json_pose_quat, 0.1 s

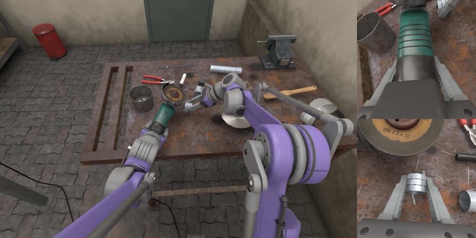R 580 -84 15, 23 66 -72, 94 -34 -2, 35. L 456 47 43, 78 -12 -62, -36 -89 -28, 59. Camera 33 -5 665, 59 -4 -80, -7 -100 0
{"right": {"position": [0.580, -0.084, 0.015], "rotation": [0.221, -0.762, -0.528, -0.301], "gripper": 0.035}, "left": {"position": [0.456, 0.047, 0.043], "rotation": [0.046, -0.870, 0.230, -0.435], "gripper": 0.059}}

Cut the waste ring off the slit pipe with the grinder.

{"right": {"position": [0.580, -0.083, 0.013], "rotation": [0.221, -0.762, -0.529, -0.302], "gripper": 0.000}, "left": {"position": [0.454, 0.047, 0.035], "rotation": [-0.024, -0.875, 0.196, -0.443], "gripper": 0.050}}
